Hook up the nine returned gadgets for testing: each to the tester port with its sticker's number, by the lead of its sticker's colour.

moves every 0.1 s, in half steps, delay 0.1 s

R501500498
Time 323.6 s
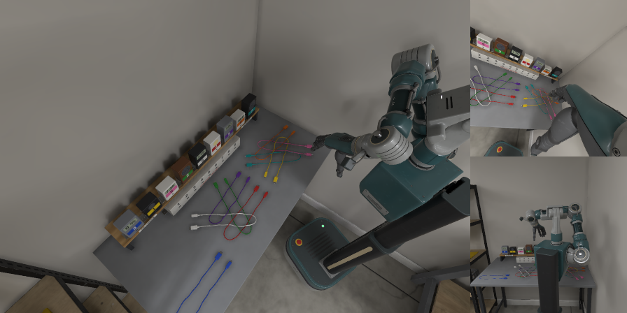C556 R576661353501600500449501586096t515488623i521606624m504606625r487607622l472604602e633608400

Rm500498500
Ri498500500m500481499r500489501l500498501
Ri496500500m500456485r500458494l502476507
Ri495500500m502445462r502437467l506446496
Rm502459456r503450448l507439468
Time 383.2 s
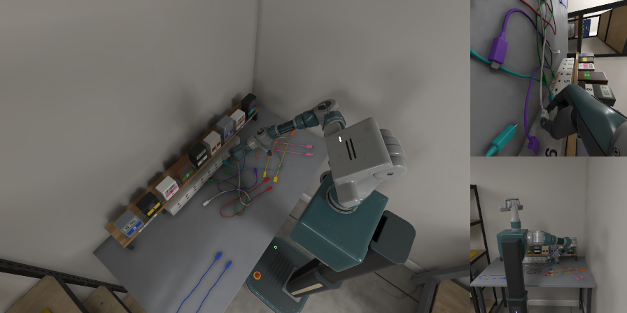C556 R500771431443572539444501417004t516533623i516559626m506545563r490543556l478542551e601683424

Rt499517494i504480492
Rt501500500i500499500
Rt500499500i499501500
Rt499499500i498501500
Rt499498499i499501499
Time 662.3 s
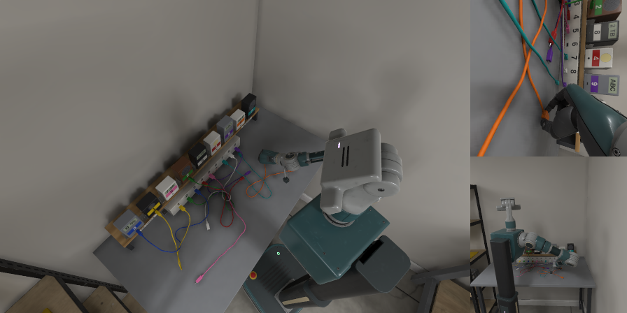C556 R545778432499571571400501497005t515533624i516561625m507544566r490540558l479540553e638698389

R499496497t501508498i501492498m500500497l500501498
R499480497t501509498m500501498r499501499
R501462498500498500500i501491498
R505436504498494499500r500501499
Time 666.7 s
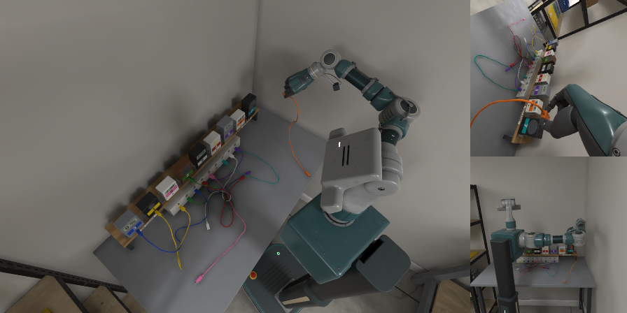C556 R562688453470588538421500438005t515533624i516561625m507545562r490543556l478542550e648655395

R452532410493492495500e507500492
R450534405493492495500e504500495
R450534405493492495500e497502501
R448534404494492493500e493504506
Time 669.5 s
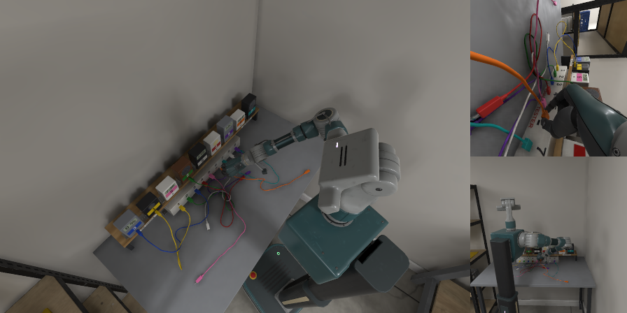C556 R490764405445571544438500422004t515534624i515561625m507545562r490543556l478542550e596680409

Rt501508498i501491498
hold
hold
R497514497498498499500i501492497
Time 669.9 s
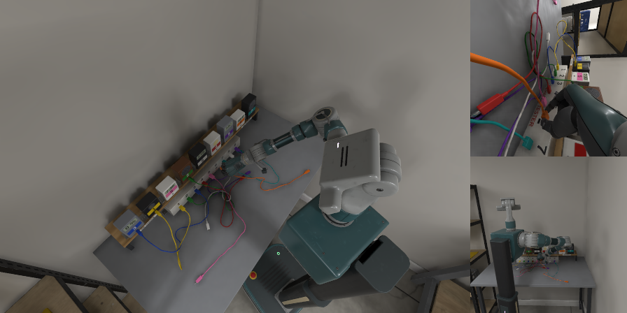C556 R490764405445571544438500422005t515533624i515561626m507545562r490543556l478542550e596680409

R493528497494496500500t501508498
R487534501493496497500
R484530507493496497500i501493498
R486518507
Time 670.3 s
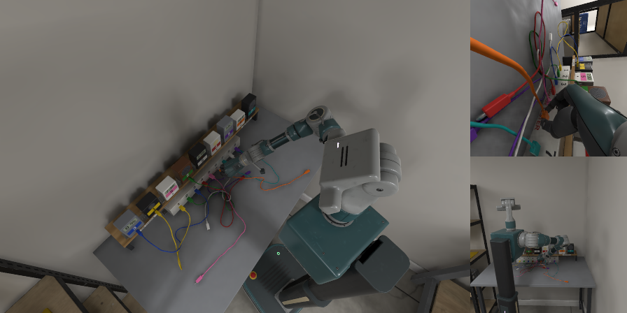C556 R488771405445574539440497420005t515533624i515561625m507545562r490543556l478542550e586678409

R489506506
hold
R499498497
hold
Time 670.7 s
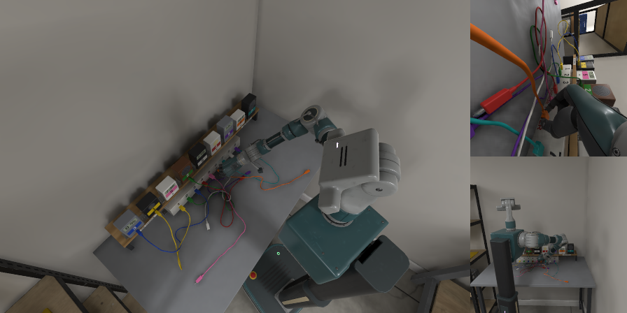C556 R487772407445574538440497420005t515533624i515561625m507545562r490543556l478542550e584677409

hold
R496498499502498501500
R494496500504496501500
R493498501
R495498502
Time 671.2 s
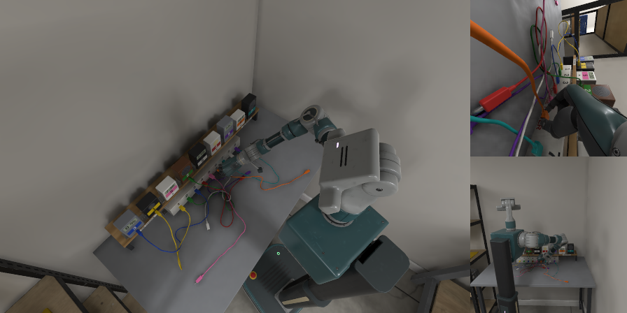C556 R486771407444573538442498419005t515533624i515561625m507545562r490543556l478542550e582677409

R497500501
R499498502
R500500504t501509497i502491497
R500500506t500507498i501493498
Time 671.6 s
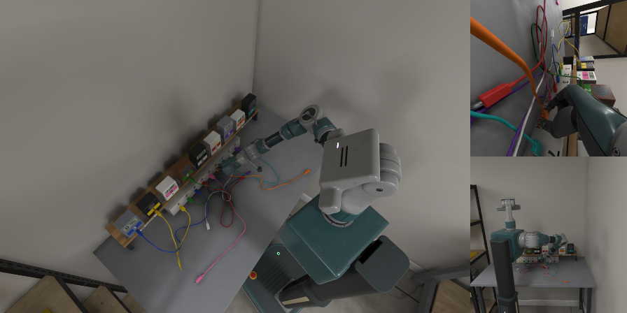C556 R485771408443573538442498419005t515533624i515561625m507545562r490543556l478542550e582676409

hold
R497500501503502499500t501508498i501492498
R494500498503504499500t501510497i501490497
R493500497t501512496i501488496
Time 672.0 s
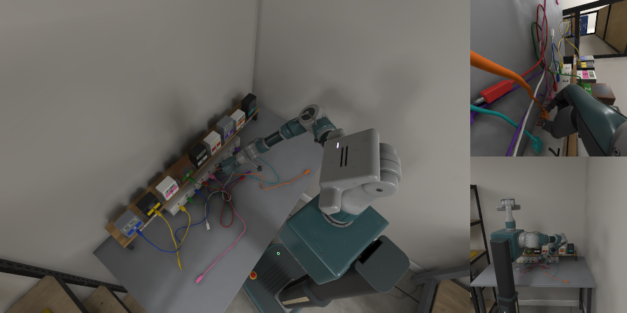C556 R485771409444573539441498419005t515533624i516561625m507545562r490543556l478542550e582677409

Rt501514496i502487496
R494500500502502501500t501515495i503485495
Rt501517494i503483494
hold
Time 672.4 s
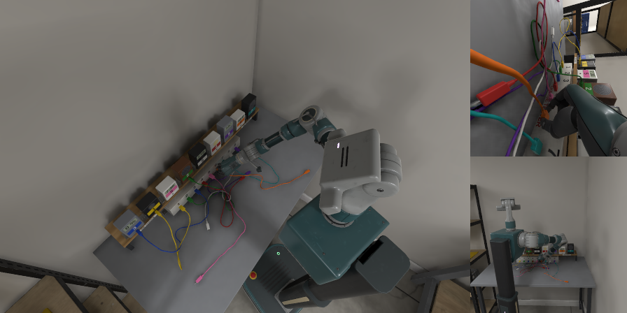C556 R485772408445573540440499420004t516534624i516561625m507545562r490543556l478542550e582678409

R496498499500500500500
R496498500t501520493i503480492m500500501l500499501
R494498504501498498500t503531486i506470485
R493496508t503533485i506468484
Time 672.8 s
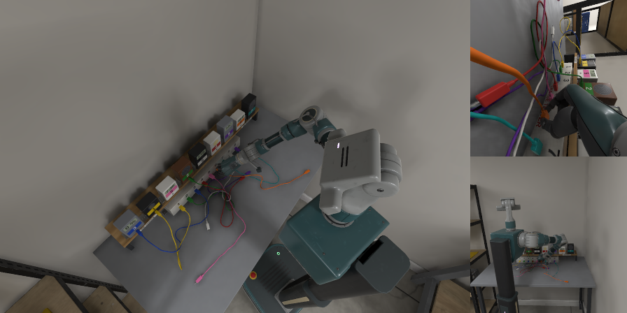C556 R485772408445573540440499420004t516534624i516561625m507545563r490543556l478542551e581677409

R489494511499496502500t503533484i506468483
R491496512499496504500
R490498509505496498500
R488502508514498491500
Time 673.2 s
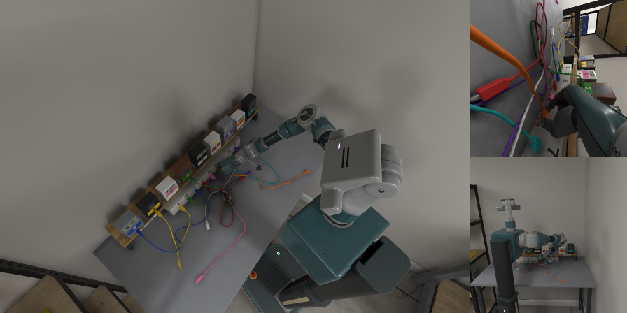C556 R484771409443573538443498418003t516535623i517561625m507545563r490543556l478541551e578675409

R487498510514498491500
R487494512508500497500
R490496513495500507500
R492502514484502513500
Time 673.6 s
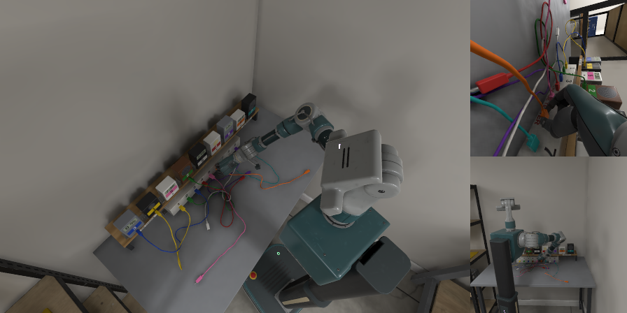C556 R483771410446573541444505417003t518535624i517561625m507545563r490543556l478541551e576673408

R492500514
R490494513499502502500t500531485
R488496513510502496500
R488498513516502491500
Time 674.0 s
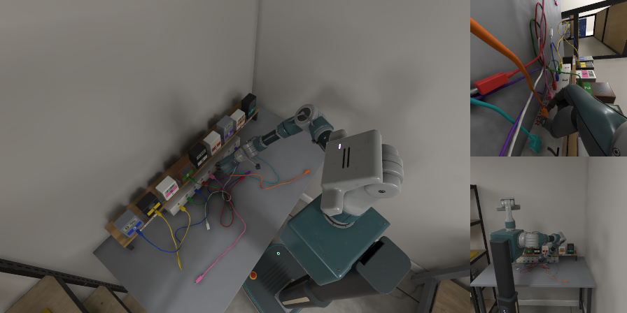C556 R483771410443574536444498417003t518536623i517562625m507545563r490543556l478541551e576674408

R488498514510502496500
R489496517501500503500
Rt501531485
R491498516499502502500
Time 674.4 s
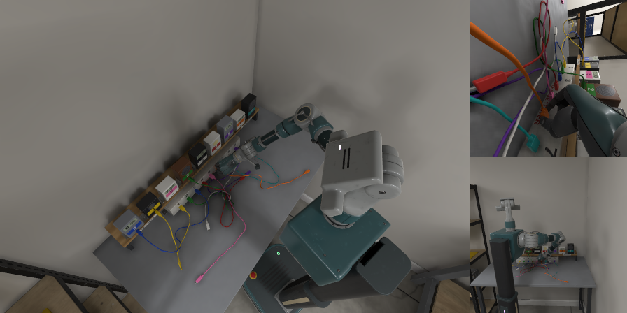C556 R483771410444574539445502417002t519536623i517562625m507545563r490543556l478541551e575673408

hold
R490498515
hold
hold
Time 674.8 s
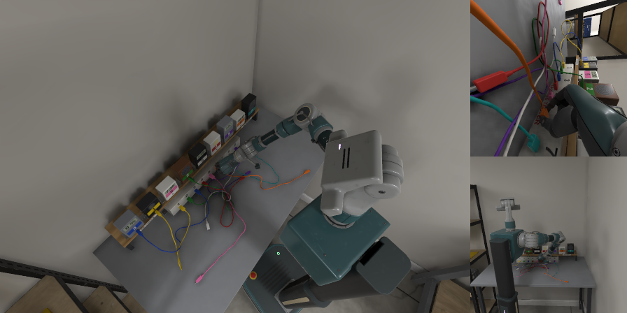C556 R483771410444574538444501417002t519536623i517562625m507545563r490543556l478541551e575673408

R488496513
R487496510
hold
hold
R493498506501504503500
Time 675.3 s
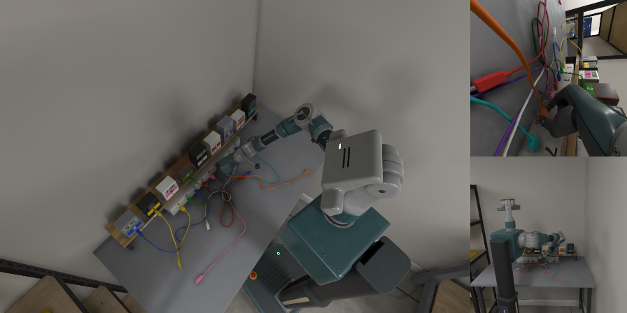C556 R483771410445574538444501417002t519536623i517562625m507545563r490543556l478541551e575673408

R498498499499506504500
R500498496
R500498494499502502500
R500498494
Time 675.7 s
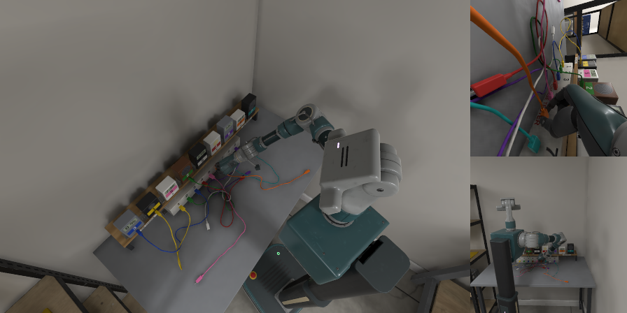C556 R483771410445574539442500419003t518536623i516562625m507545563r490543556l478541551e578675409

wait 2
Rt501517494i503482494
Rt500501500i500500501
Rt500499500i500501500
Rt500499499i499502499
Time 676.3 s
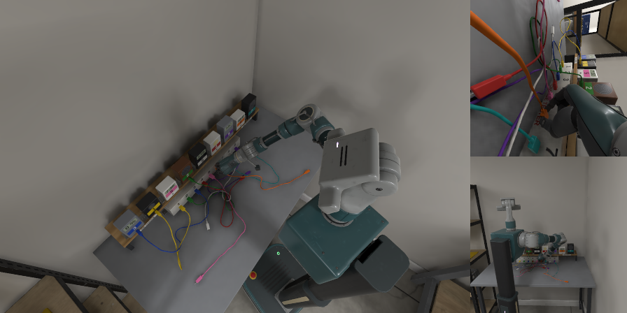C556 R483771409445573539442499419006t518533624i517563626m507545563r490543556l478541551e579675409

Rt500499499i500502499
Rt500499500i500503500
Rt498494500i499504500m500499504r500499504l500500501
Rt497493500m500500506l501498505
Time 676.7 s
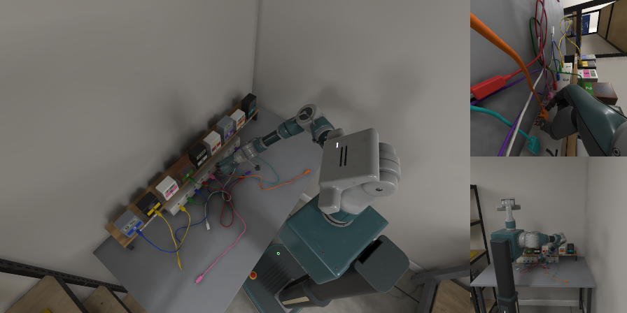C556 R483771409444573539442499419010t518530624i516566625m507545564r490543557l478541551e579675409

Rt498495500i499502500m500500506r500497504l501499504
Rt499498501m500500506r500499505
R505492493500502500500m500500502r500499505l501499503
R513476488m499500502
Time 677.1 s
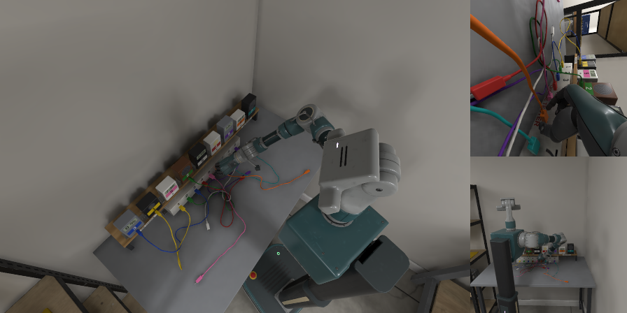C556 R483771409445573539441499419016t516525624i515568625m507544571r490540563l479540556e580675409

R532460480499506497500m499500502l500499503
R550450477496516494500m500499503r500500502l500500502
R568450469489530489500m500500502
R584452469484542485500m500500501
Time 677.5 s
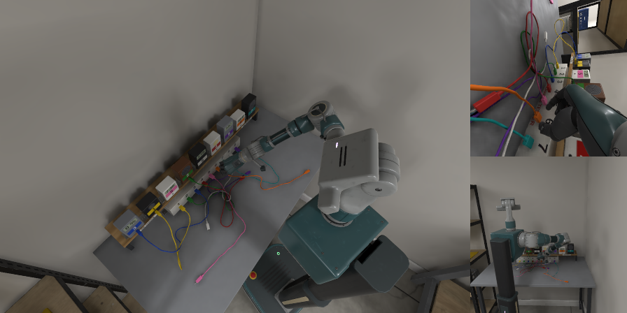C556 R494761405453577543432499427016t516525625i515568625m506544574r490540566l479539559e597675411

R590454474483548484500
R588458479482548486500
R574466482485542490500
R558474484486534492500
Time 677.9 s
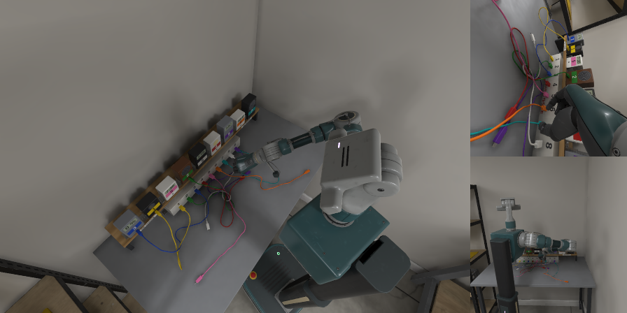C556 R513753400476587544412499453016t516525625i515568625m506544574r490540566l479539559e620683405

R539484490490524494500
R517494494
R503498497
hold
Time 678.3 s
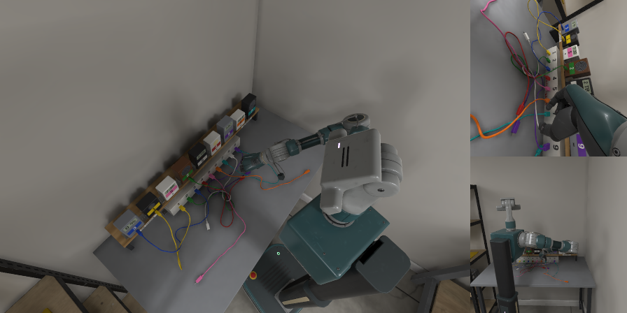C556 R518751399483589542407499463016t516525625i515568625m506544574r490540566l479539559e624682404

hold
B499503503
B496510513
B492521528
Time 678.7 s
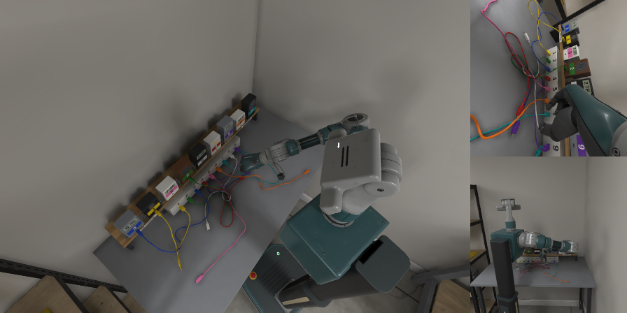C556 R517751397482589542408499462016t516525625i515568625m506544574r490540566l479539559e622682403

R495498491 B487531544
B483541556
B479547565
B477552570
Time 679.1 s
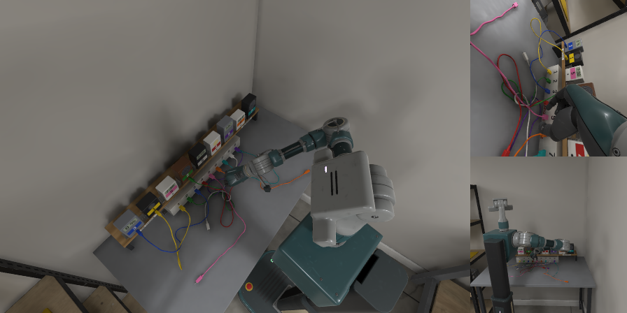C556 R492751371476589539415500448016t516525625i515568625m506544574r490540566l479539559e595683394

B476553574
B476553574
B477550571
B480546564
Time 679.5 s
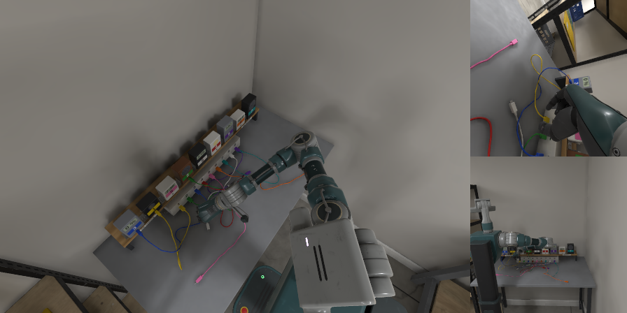C556 R465751330468589532428500431016t516525625i515568625m506544574r490540566l479539559e562682375

B483539554
B487531542
B492521529
B497510514
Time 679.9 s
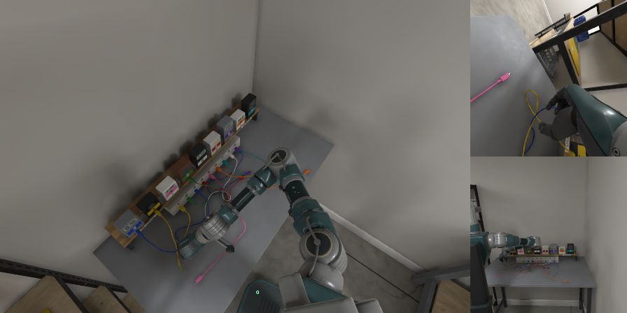C556 R454751301464589528438500422016t516525625i515568625m506544574r490540566l479539559e544682359

hold
hold
hold
hold
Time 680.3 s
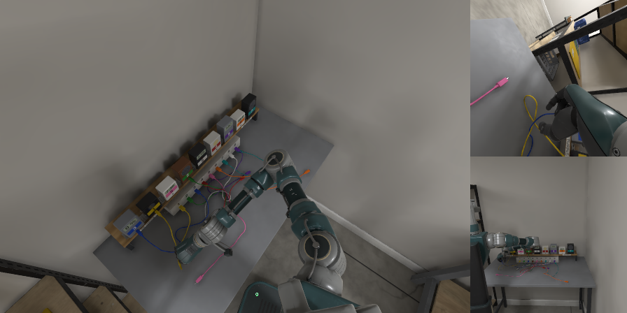C556 R454751302464589528438499421016t516525625i515568625m506544574r490540566l479539559e543682359

hold
hold
hold
hold
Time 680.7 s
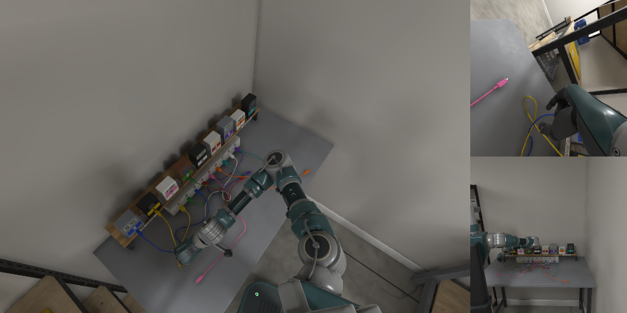C556 R453751301464589528438500421016t516525625i515568625m506544574r490540566l479539559e542682359

R509502514497510497500
R518504535494520493500
R531506564489534489500
R539510587484548485500
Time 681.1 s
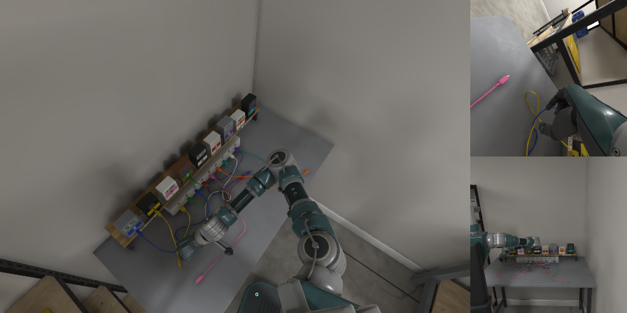C556 R457752308472592528428499431016t516525625i515568625m506544574r490540566l479539559e548681360

R546522607480556486500
R545532615477560487500
R538542610478556489500
R529548594480548492500
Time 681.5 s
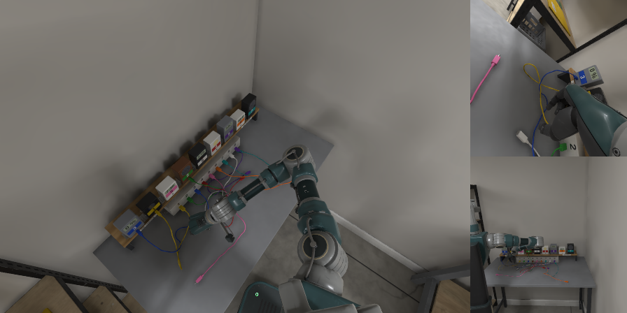C556 R467759332492598521406499466016t516525625i515568625m506544574r490540566l479539559e561678361

R520544568485534494500
R511532543493522497500
R505516519498510499500
hold
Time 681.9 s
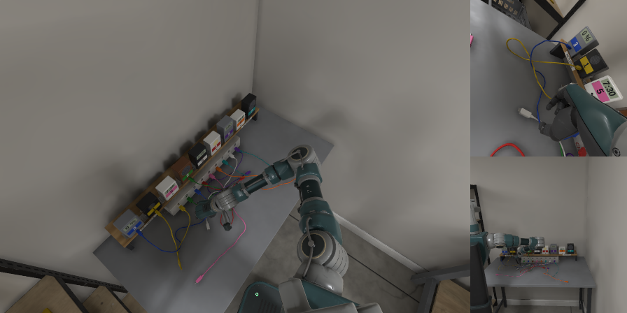C556 R470766343498599514401500484016t516525625i515568625m506544574r490540566l479539559e564678360

R501498498500500500500
hold
hold
R503510486500494500500
